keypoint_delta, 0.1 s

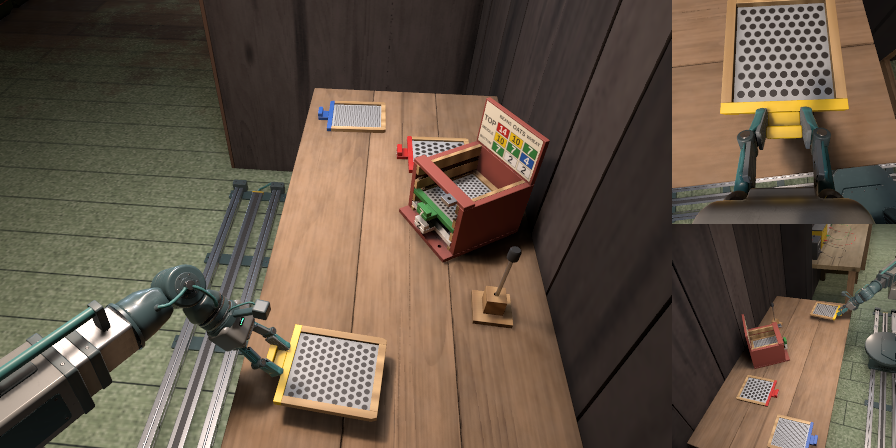R -114 811 471, 65 75 -13, -19 0 -98, 39. Base. Camera 868, 0 70 71, 100 1 0

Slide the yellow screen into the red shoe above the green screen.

R518487534497498508510499525 B500500500
